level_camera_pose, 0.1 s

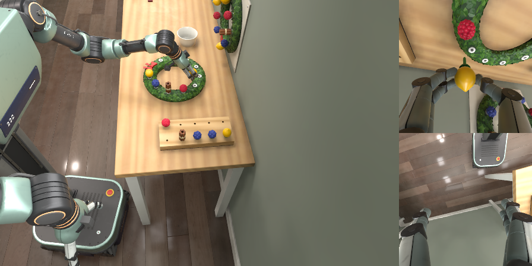R -233 706 174, 0 100 0, 8 0 100, 126, tips 0 -75 146, 12 74 147, -12 74 147. L 24 893 956, 49 85 21, -36 -3 93, 30, tips 0 24 144, 12 -23 146, -12 -22 146. Base. Camera 1048, 5 82 57, 100 -6 0
R442676293500600500508500600126t500500500i500500500m500500500 L506723489549585521464497593030t500500500i500500500m500500500 B500500500

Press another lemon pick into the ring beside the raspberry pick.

L508729495549583525463494593015t500472487i500523491m500521492
